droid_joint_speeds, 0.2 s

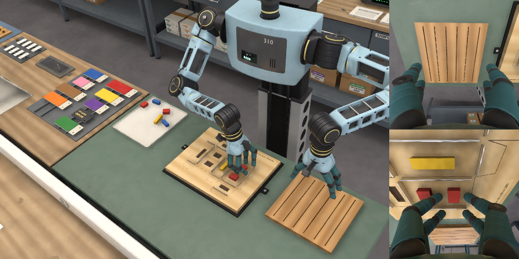R joints 45 8 -66 96 -130 89 77, 388 94 43, 0 30 -95, -100 7 2, 37, tips 18 -28 132, 19 25 131, -19 24 131, -19 -24 131. L joints 107 80 -109 114 -88 87 -61, 414 356 152, 0 -1 -100, -8 -100 1, 112, tips 18 66 131, 19 -66 131, -19 -66 131, -19 66 131. Torso joints 770. Base. Camera 1202 594 1124, -55 -48 -68, -58 81 -10

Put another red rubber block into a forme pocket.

[0.15, -0.14, -0.05, -0.02, -0.01, 0.27, 0.15, 0.67, 0.000, 0.000, 0.000, 0.000, 0.000, 0.000, 0.000, 0.000, 0.000, 0.000, 0.000, 0.000, 0.00, 0.00, 0.00, 0.00, 0.00, 0.00, 0.00, 0.00, 0.000, 0.000, 0.000, 0.000, 0.000, 0.000, 0.000, 0.000, 0.000, 0.000, 0.000, 0.000, 0.000, 0.000, 0.000, 0.00]
